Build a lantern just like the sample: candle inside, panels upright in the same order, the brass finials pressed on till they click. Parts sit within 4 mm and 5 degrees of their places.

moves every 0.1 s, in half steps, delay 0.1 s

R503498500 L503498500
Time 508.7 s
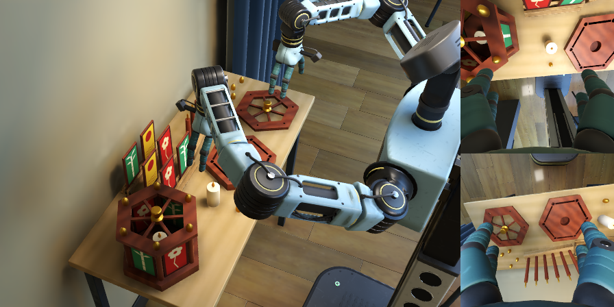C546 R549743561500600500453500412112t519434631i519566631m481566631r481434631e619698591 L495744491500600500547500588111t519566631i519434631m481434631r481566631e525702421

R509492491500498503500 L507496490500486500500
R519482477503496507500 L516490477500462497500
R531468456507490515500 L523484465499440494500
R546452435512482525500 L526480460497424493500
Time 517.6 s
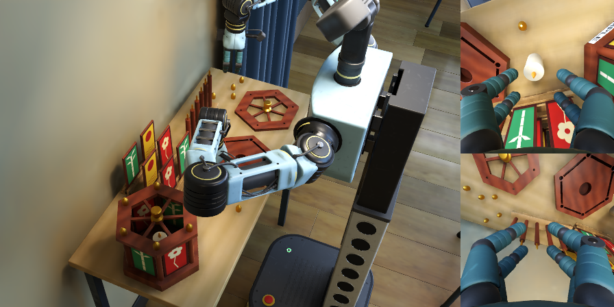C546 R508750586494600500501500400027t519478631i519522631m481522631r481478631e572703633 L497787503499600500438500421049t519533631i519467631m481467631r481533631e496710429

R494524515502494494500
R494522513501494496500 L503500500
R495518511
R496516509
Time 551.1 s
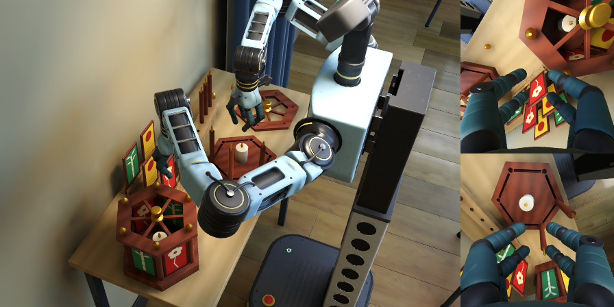C546 R518760536500600499567499425024t519478631i519519630m481518631r481482630e543702607 L473757485500600500407500463027t518522631i519478631m481478631r481522631e506710416

R410504618
R410506618i500502500m500502500r500498500
R409510619
R409510619
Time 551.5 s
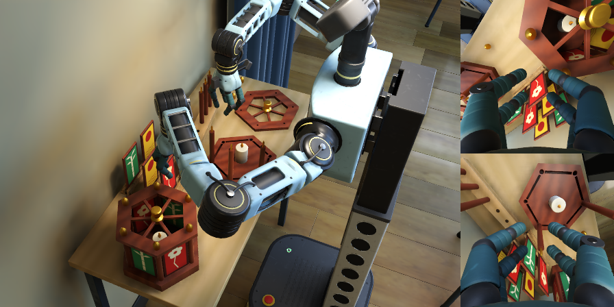C546 R504761554500600499567499425028t519478632i519522631m481522631r481478631e548705615 L473757485500600500407500463027t518522631i519478631m481478631r481522631e506710416

R410512618
R412516614
R416518609
R430522593
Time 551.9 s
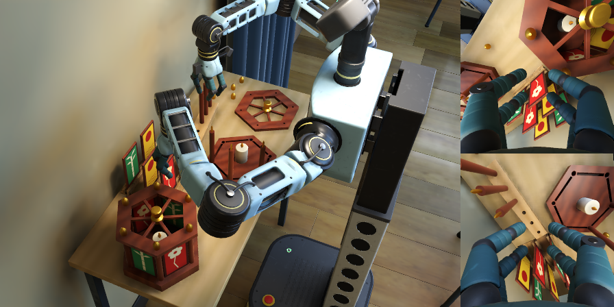C546 R490763571501600499567499425028t519478632i519522631m481522631r481478631e550708619 L473757485500600500407500463027t518522631i519478631m481478631r481522631e506710416

R448522571
R469516544
R484510523
hold
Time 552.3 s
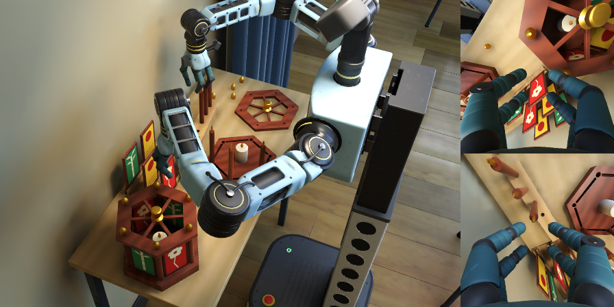C546 R482766582500600499567499425028t519478632i519522631m481522631r481478631e549711619 L473757485500600500407500463027t518522631i519478631m481478631r481522631e506710416

hold
hold
hold
R503518500
R503536500
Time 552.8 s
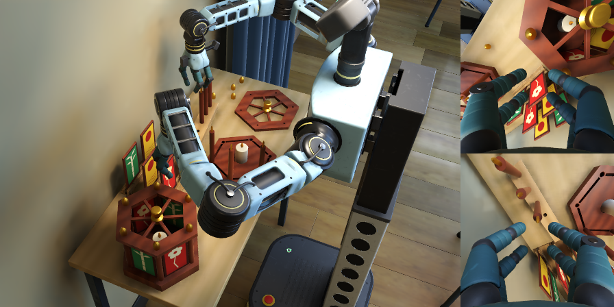C546 R481766583500600500566500425028t519478632i519522631m481522631r481478631e549711618 L473757485500600500407500463027t518522631i519478631m481478631r481522631e506710416

R503558500
R503568500
R503568500e492526497
R503560500t500507499i500494500m500494500r500506500e495518497
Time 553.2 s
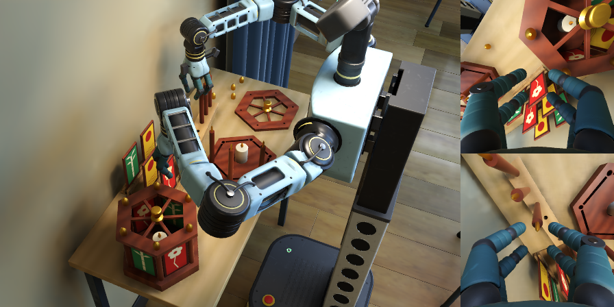C546 R481774582500600500566500425028t519478632i519522631m481522631r481478631e549714618 L473757485500600500407500463027t518522631i519478631m481478631r481522631e506710416

R503542500t500503500i500498500m500498500r500502500e497514498
R502526501t500506498i500493498m500492498r500507498
R502512501t500505500i500495500m500495500r500505500
hold
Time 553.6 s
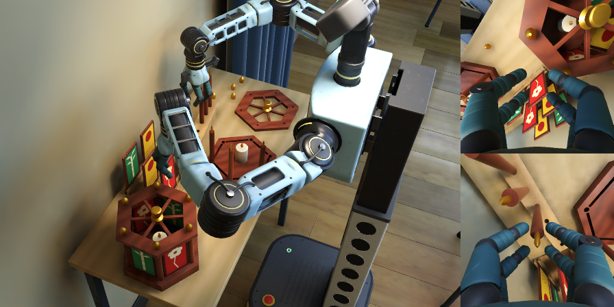C546 R481781582500600500566500425019t519483631i519518630m481517630r481483630e548717618 L473757485500600500407500463027t518522631i519478631m481478631r481522631e506710416

Rt500503501i500497501m500497501r500503501
Rt500499500i500501500m500496500r500504500
Rt500503498i500495498m500496498r500504498
Rt500506498i500491497m500493497r500507497
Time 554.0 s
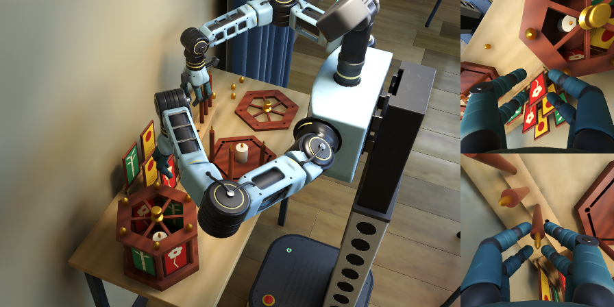C546 R481781582500600500566500425014t519485631i519516631m481513631r481487631e548717618 L473757485500600500407500463027t518522631i519478631m481478631r481522631e506710416

R503496500t500505499i500493498m500496498r500504498
R503476500m500497499r500503499
R503452500i500493498
R506428495t500506498i500492497m500498499r500502499
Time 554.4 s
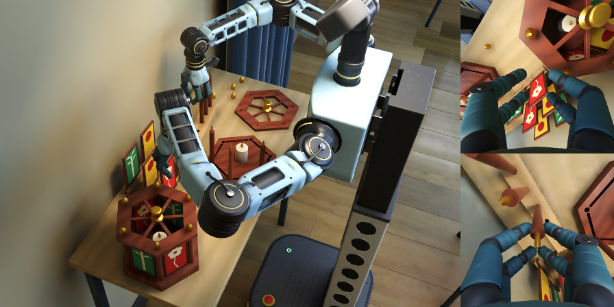C546 R481780582500600500566500425011t519487631i519515631m481508629r481492629e548717618 L473757485500600500407500463027t518522631i519478631m481478631r481522631e506710416

R515416486i500491497m500498499r500502499
R532422461m500497499r500503499
R551438438t500507497i500490496m500497499r500503499
R568460414t500508497i500488496m500495499r500505499
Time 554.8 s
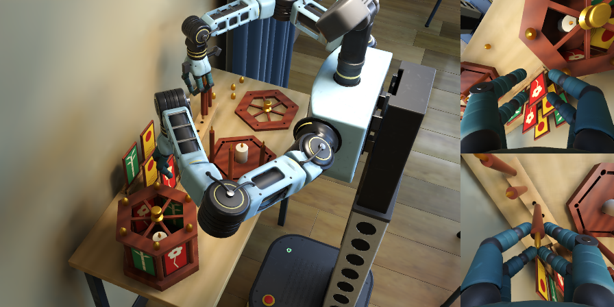C546 R483769579500600500566500425011t519487631i519514631m481507628r481493628e549712619 L473757485500600500407500463027t518522631i519478631m481478631r481522631e506710416

R578484403i500487495m500494498r500506498
R579508402t500509496i500485494m500493497r500507497
R573528410t500510496i500483493m500492496r500508496
R554542433
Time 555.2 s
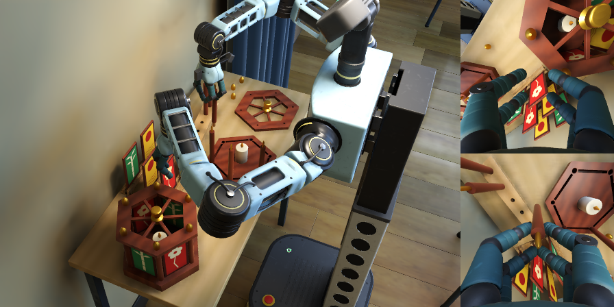C546 R493766565499600501566501425010t519488631i519514631m481506628r481494628e549709618 L473757485500600500407500463027t518522631i519478631m481478631r481522631e506710416

R536546459m500492496r500508496
R519536479
hold
hold
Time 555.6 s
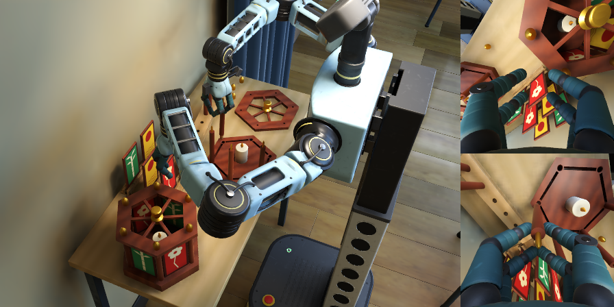C546 R499772558500600500566500425010t519488631i519514631m481506628r481494628e548711617 L473757485500600500407500463027t518522631i519478631m481478631r481522631e506710416

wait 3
R503500502
R505502503
R506506502
R508506503
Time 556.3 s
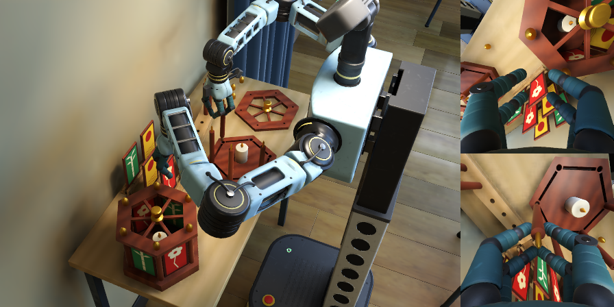C546 R499773558500600500566500425010t519488631i519514631m481506628r481494628e548712617 L473757485500600500407500463027t518522631i519478631m481478631r481522631e506710416

R508506503
R506506502
R504506501
R503510500
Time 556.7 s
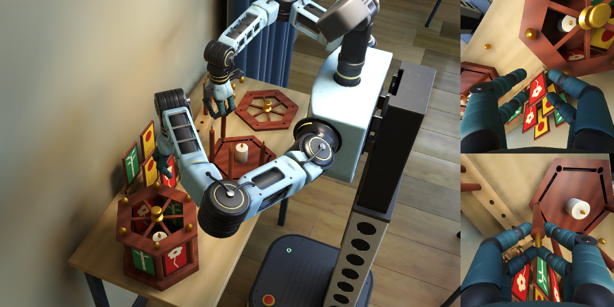C546 R500775558500600500566500425010t519488631i519514631m481506628r481494628e548712617 L473757485500600500407500463027t518522631i519478631m481478631r481522631e506710416

R503512500
R503514500e496498495
R504514501e496498495
R503514502e500500500
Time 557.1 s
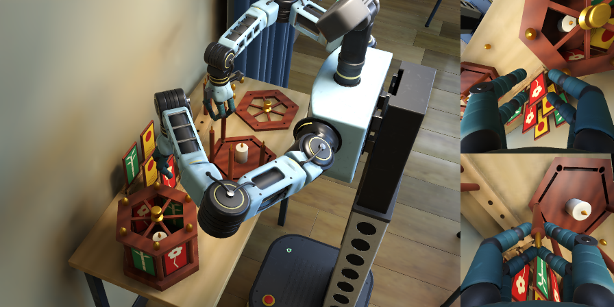C546 R500776558500600500566500425010t519488631i519514631m481506628r481494628e548713617 L473757485500600500407500463027t518522631i519478631m481478631r481522631e506710416

R503512502
R502512501
R502514501
R503514500
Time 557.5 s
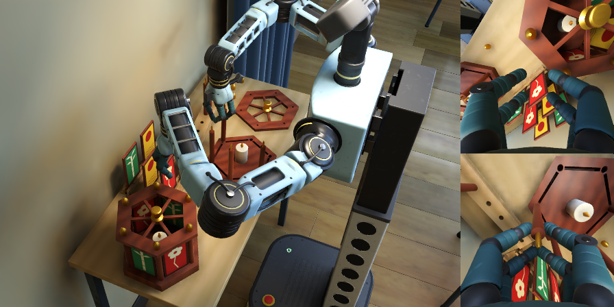C546 R500778558500600500566500425010t519488631i519514631m481506628r481494628e548713617 L473757485500600500407500463027t518522631i519478631m481478631r481522631e506710416

R504512501
hold
R503504502
hold
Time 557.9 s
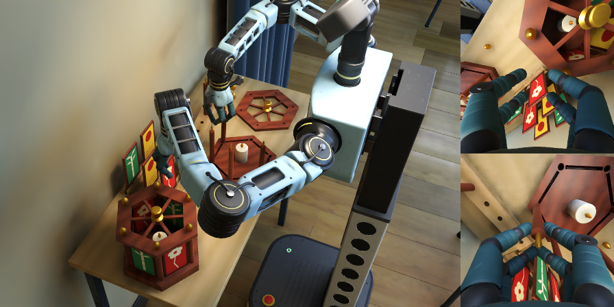C546 R500780558500600500566500425010t519488631i519514631m481506628r481494628e547714617 L473757485500600500407500463027t518522631i519478631m481478631r481522631e506710416

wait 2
Rt500507497i500487495m500494497r500506497
R502500501t500502499i500496498m500498499r500502499
Rt500499500i500501500m500501500r500499500
R503494500t500497500i500503500m500503500r500497500
R504470501t500495500i500505500m500505500r500495500
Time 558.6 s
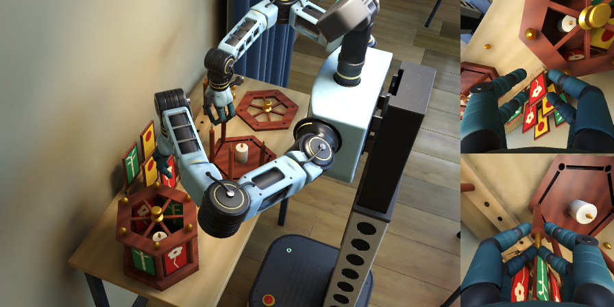C546 R500781558500600500566500425013t519486631i519515631m481507629r481493628e547714617 L473757485500600500407500463027t518522631i519478631m481478631r481522631e506710416

R503442502t500498500i500502500m500504501r500496501
R502406504t500494500i500506500m500510501r500490501
R498386510i500504500m500510502r500490502
R486394537m500509502r500491502
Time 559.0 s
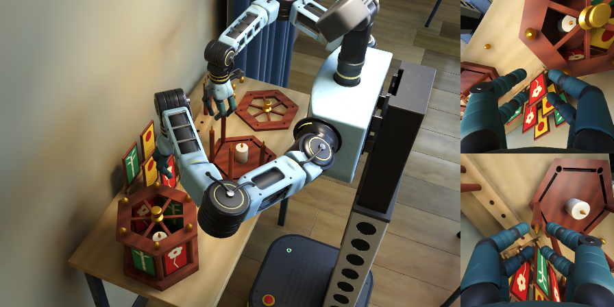C546 R500772558500600500566500425022t519481631i519520631m481514629r481486629e548711617 L473757485500600500407500463027t518522631i519478631m481478631r481522631e506710416

R473418566m500506501r500494501
R456458601
R447492624
R440518637
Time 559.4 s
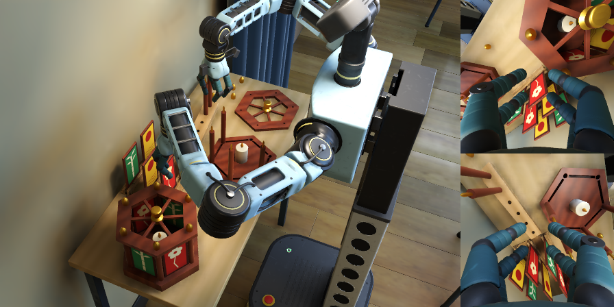C546 R495760568500600500567500425027t519478631i519522631m481521631r481479631e552706619 L473757485500600500407500463027t518522631i519478631m481478631r481522631e506710416

R442532638
R450532619
R460528594
R476518562
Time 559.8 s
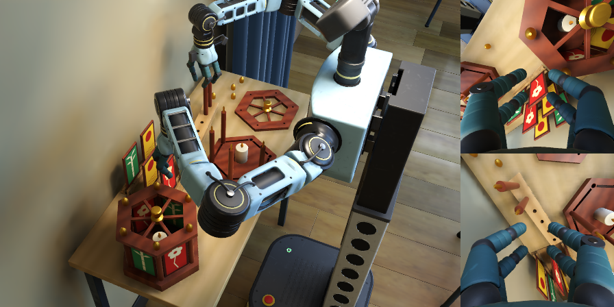C546 R486764588500600499566499425027t519478631i519522631m481521631r481478631e554710623 L473757485500600500407500463027t518522631i519478631m481478631r481522631e506710416

hold
hold
hold
L503500500
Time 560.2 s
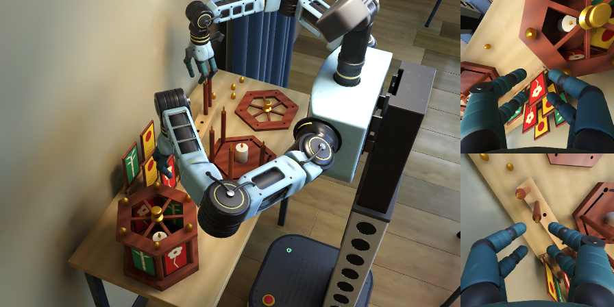C546 R484766593500600500567500425027t519478631i519522631m481521631r481478631e555711624 L473757485500600500407500463027t518522631i519478631m481478631r481522631e506710416

hold
R502502501
R503518500
R503536500
R501558498
R500568500
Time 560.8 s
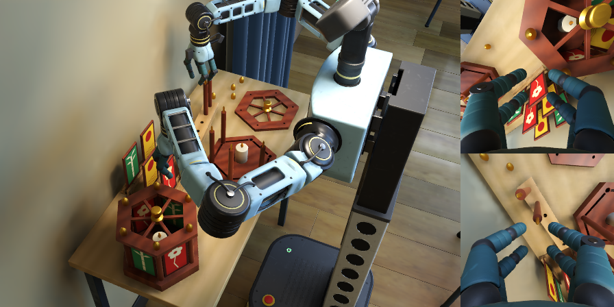C546 R484768593500600500566500425027t519478631i519522631m481521631r481478631e555712624 L473757485500600500407500463027t518522631i519478631m481478631r481522631e506710416

R500568500
R501560498t500505500i500494500m500495500r500505500
R503542500t500502500i500498500m500499500r500501500
R503526500t500504499i500493498m500493498r500506498
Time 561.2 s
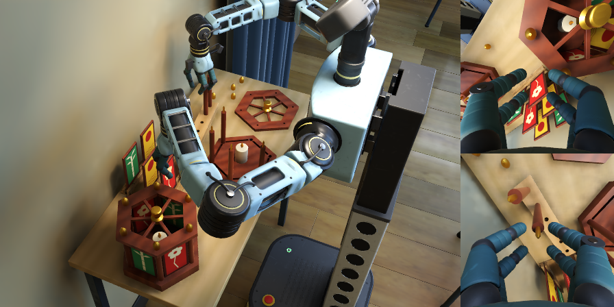C546 R483778593500600500566500425026t519479631i519521631m481521631r481479631e554716624 L473757485500600500407500463027t518522631i519478631m481478631r481522631e506710416

Rt500504500i500495500m500496500r500504500
Rr500503501
Rt500503501i500497501m500498501r500502501
Rt500504501i500496501m500497501r500503501
